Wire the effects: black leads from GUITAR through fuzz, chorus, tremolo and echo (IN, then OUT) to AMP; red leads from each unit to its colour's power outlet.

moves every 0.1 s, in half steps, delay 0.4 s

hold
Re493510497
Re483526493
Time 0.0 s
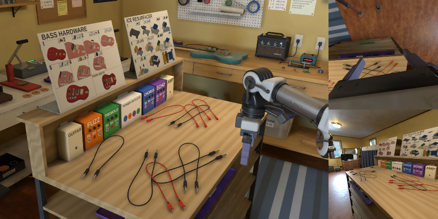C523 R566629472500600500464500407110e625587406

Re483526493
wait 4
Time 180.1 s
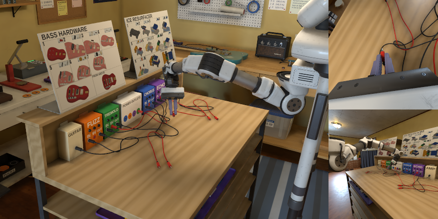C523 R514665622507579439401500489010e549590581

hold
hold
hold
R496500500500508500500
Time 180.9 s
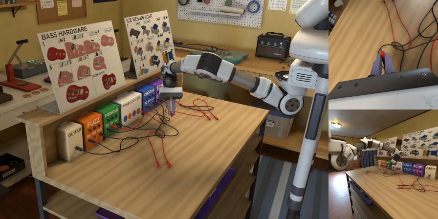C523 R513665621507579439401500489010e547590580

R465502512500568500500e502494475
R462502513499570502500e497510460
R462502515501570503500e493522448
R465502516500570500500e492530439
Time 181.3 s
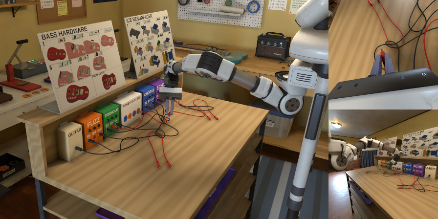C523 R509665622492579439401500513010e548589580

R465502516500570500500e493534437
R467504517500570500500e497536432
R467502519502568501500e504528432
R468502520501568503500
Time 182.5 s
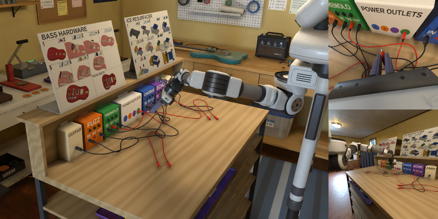C523 R488667633439579506511500599010e550598546

R469524518
R483506510
R490502504
R494502504
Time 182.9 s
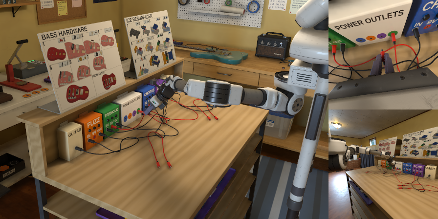C523 R480673639445579529547500588010e550606542

R497502503
R497500501
hold
hold
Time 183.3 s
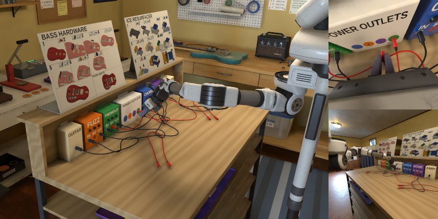C523 R476676641446579530549500587010e548609546

hold
hold
hold
R503500499
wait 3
R494500504501500498500
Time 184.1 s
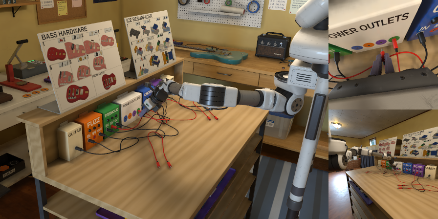C523 R475676642446579530549500587010e548609546

R490500509e497494512
R487500510e497494514
R489500511e494500515
R488500508e496502509
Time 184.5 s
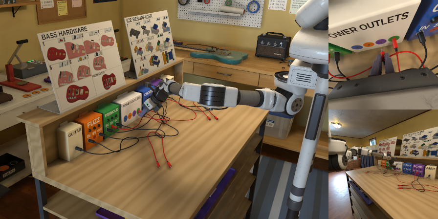C523 R475676641446579530549500587010e548609546

R489500506e496504509
R489500506
R491500507
R494500504
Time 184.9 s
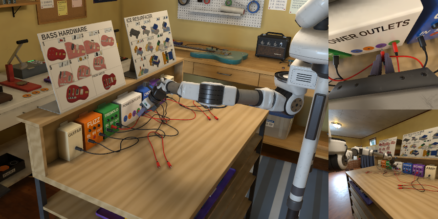C523 R473676644447579530549500587010e547609549

hold
hold
R491500507
R483500510
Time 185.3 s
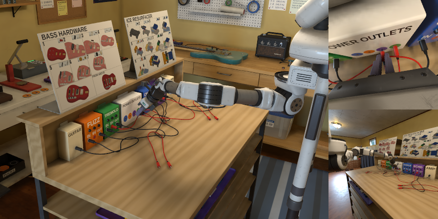C523 R471676645447579530549500587010e546610551

R483500510
R483500510501500503500
hold
hold
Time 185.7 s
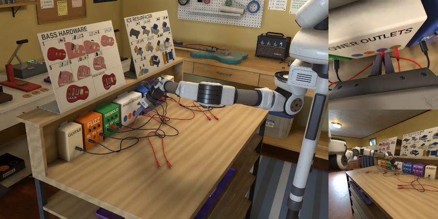C523 R470676645447579530549500587010e546610551

R497500503
R503500499
R505498498
R505498498
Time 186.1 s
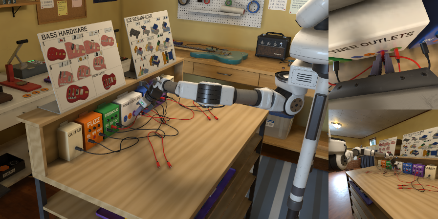C523 R469676645448580529549500587010e545610553

R507498499
hold
hold
R503500499500500500512
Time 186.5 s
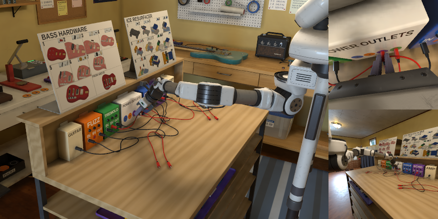C523 R469676646446579530549500587010e545610552

R502498501
R508488497
R520472489
R539444468500490500500
R559418440500478500520
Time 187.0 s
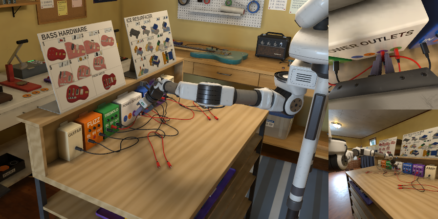C523 R469676646446578530549500587010e546610552

R556424408500458500500
R530472398499440497500
R515504398499430497500
R516504396499428497500
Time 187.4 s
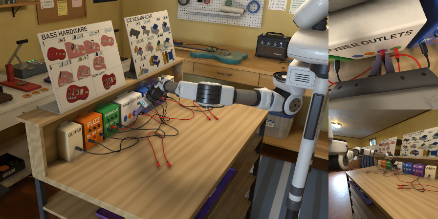C523 R470674645445578529547500588011e547608550

R521498394500428500500e507504483
R521500394500428500500e503516482
R520504396498428499500e505504487
R522502397498428499500
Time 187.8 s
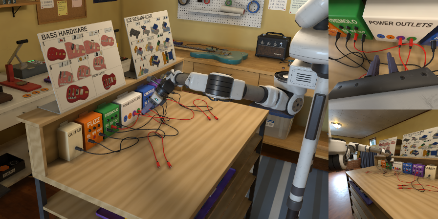C523 R479665624438579506510500600029e553598541

R525500396500428500500
R527500396501428498500
R527502401499430497500
R526502403498430499500e506496491
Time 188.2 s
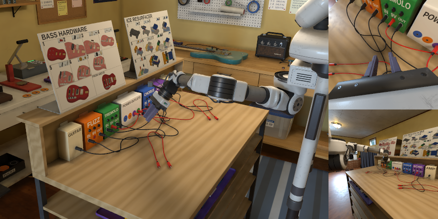C523 R483664603443579475459499591030e554598538

R528500404500430500500e509492489
R530500404500430500500
R529502408501430498500
R526510414499434497500
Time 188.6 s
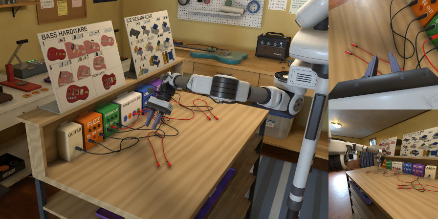C523 R489664581464579451419500559030e556598535

R521536431498448499500e503516488
R515560452500464500500e497524492
R507556477500480500500e494524498
R503540493e494510504
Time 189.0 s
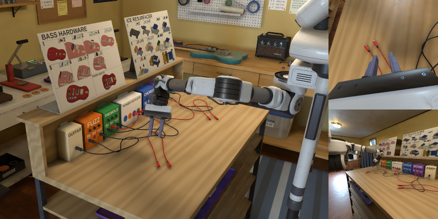C523 R495665561493579439401500511030e558598531

R500522500e496494509
R500510500e496490509
Re497492507
R499502502
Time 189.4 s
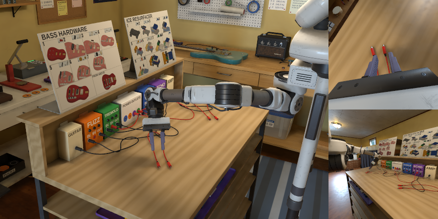C523 R499674550511579440402500482030e558603529

hold
hold
R500506485
R499512470500502500500
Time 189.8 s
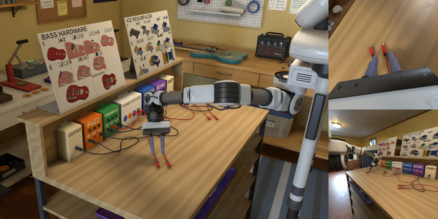C523 R499678550512579439402500481030e557601530

R501522466500504500500
R501530470
R501532481
R499528491
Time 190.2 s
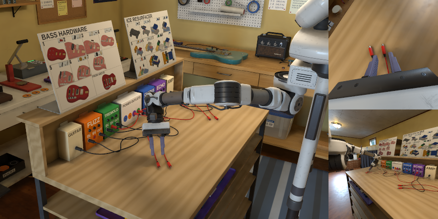C523 R499679548511579440402500482030e558601530

R499516497
hold
hold
R500502500500500500470
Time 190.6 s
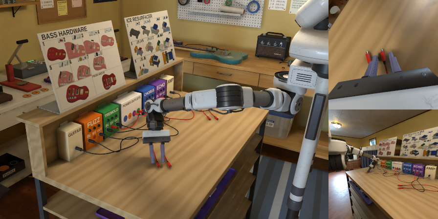C523 R499685543510579439401500484030e559604527

hold
hold
hold
hold
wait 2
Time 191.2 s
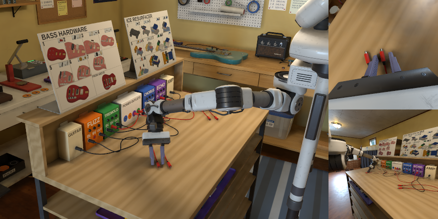C523 R499686542510579439401500484025e559605527

hold
R500486500
R498464499500502500500
R490432503500512500500
R478414506500526500500
R460434514500546500500
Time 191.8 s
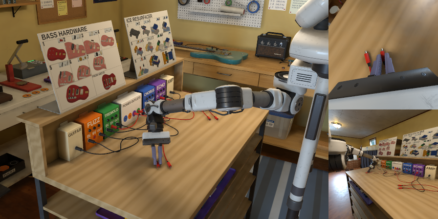C523 R499686543510579439401500483010e559605527

R446468521499562502500
R439490523499568502500e510502485
R438494525500568500500e510522474
R440498525500570500500
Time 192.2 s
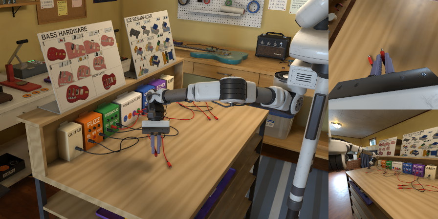C523 R496671543502579439400500497010e561597527

R441498528499570502500
R441496528499570502500
R442496531502570501500
R442498531502570501500
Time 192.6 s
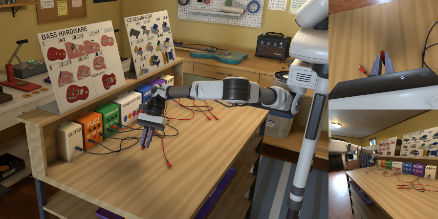C523 R483669549473579445411500545010e563596524

R444498531502570501500
R447498530499570502500
R446498532499570502500
R449496531502568501500
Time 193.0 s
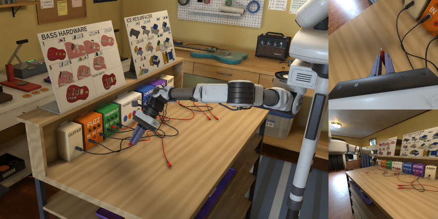C523 R470668555449579466445500583010e567597520

R451498532502568501500
R451498532502570501500
R450502534500568500500
R445526534499550502500
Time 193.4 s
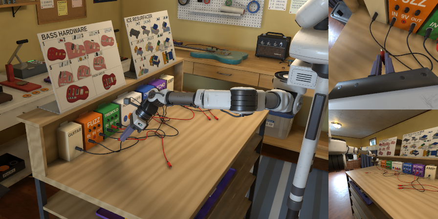C523 R459668562438579495493501600010e569602516

R443552535499532502500
R452546528
R468524520
R483506510
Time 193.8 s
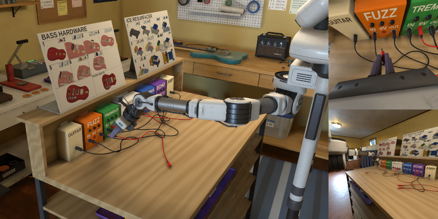C523 R448668568444579525540499591010e565613517

R491502505
R495502502500502500500
R495500502
R497498501500500500500
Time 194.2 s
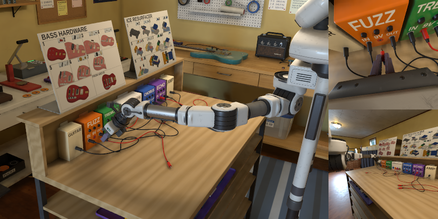C523 R439676574446579530549500587010e556623527

hold
hold
hold
R494500504
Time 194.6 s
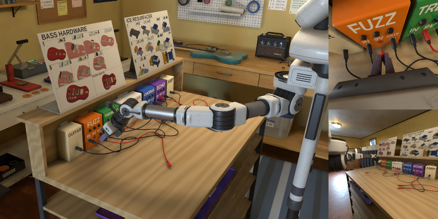C523 R438676575446579531549500587010e555623528

R488502508
R485502509
R485502509
R489500506
R491500507
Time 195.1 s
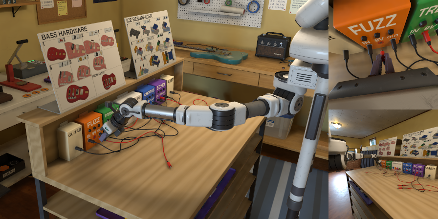C523 R437676575446579531549500587010e555623529

R490500504
R490502504
R494502504
hold
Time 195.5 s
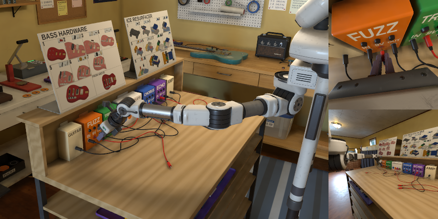C523 R434676577446579530549500587010e552624533

hold
R489500506
R481500510498498499500
R480500511
R483502510
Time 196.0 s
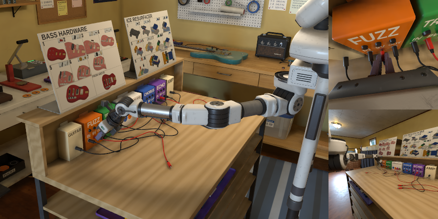C523 R433676577446579530549500587010e551624535

hold
R486500507
R494500504
R499500502
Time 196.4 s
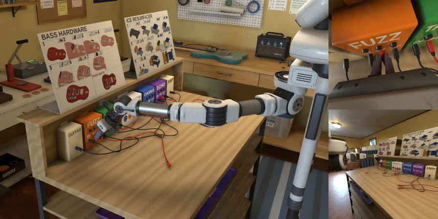C523 R431676578447580529549500587010e549624539

R503500499
R503500499
R503500499
hold
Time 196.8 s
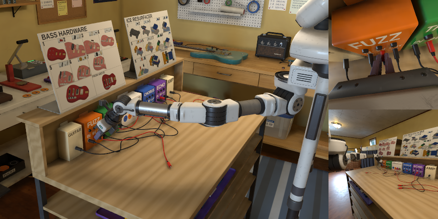C523 R431676578447580529549500587010e549624539

hold
R503500499500502500512
hold
hold
hold
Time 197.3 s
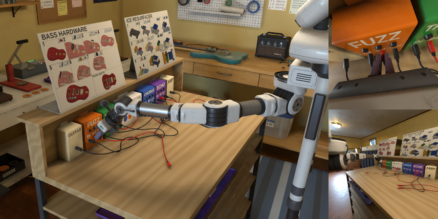C523 R431676578446579529548501588010e550624537

hold
hold
R505494498
R513480494
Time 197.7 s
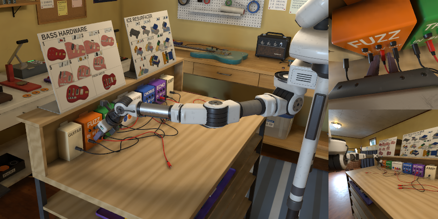C523 R432676578446579530549501587022e550624537

R530460484501498498500
R552440472501494498500
R581442464500484500508
R609464460500470500500
R617490461501456498500
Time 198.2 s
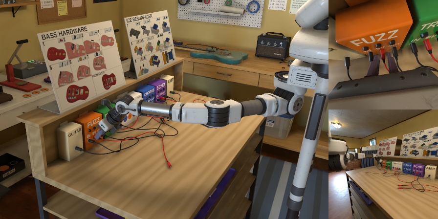C523 R434674577446579530549500587022e551623535

R609502464501444498500e570446444
R593504466501436498500e551464465
R579502469500432500500e529466486
R570500472500430500500e511462504
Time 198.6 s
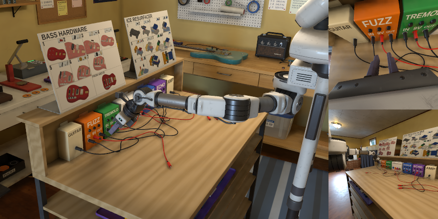C523 R452664569442579520534500594026e564610519

R562502473501430498500
R557502476501430498500e484492517
R555502477498430499500e478516513
R554500479498430499500
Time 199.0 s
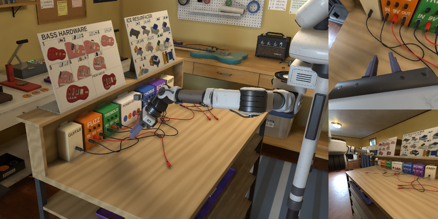C523 R472664563439579493488500599030e575600510

R551500480501430498500
R551500482501428498500
R549502485498428499500
R546502486498430499500e471494536
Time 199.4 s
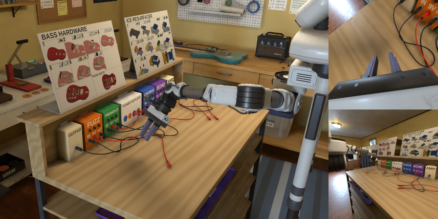C523 R484664557450579464441500581030e573598513

R548500489501430498500e475496531
R548500489501430498500e480502522
R549504490501432498500e484490524
R544520492498438499500e485496520
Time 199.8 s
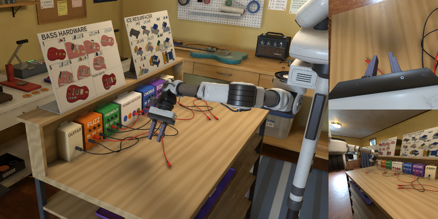C523 R495664554475579444409500541030e568598518

R535546495498452499500e485508516
R520562497500468500500e485522509
R509550499
R503532499
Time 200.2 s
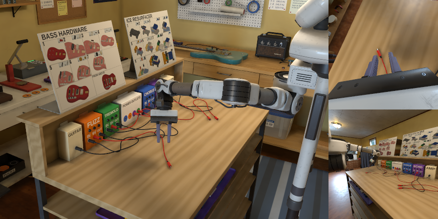C523 R505665551505579439400500492030e564597524

R500518500500500500500
hold
R500504500
hold
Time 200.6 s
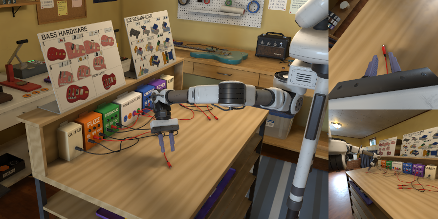C523 R509676551517579441404500473030e561600526

R500500500
hold
R500502494
R502510479500498500500
R504518469
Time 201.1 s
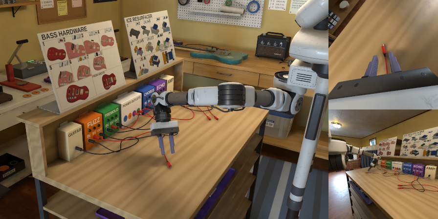C523 R509677550517579441404500472030e560602526

R504528469501498498500
R503532477
R503532488500498500500
R502524494
hold
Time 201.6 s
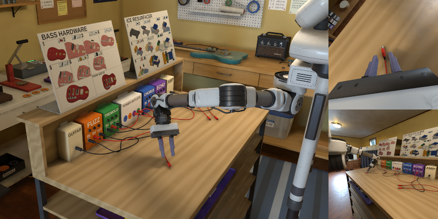C523 R509679547517579441404500472030e561602524

hold
R500502500500500500470
hold
hold
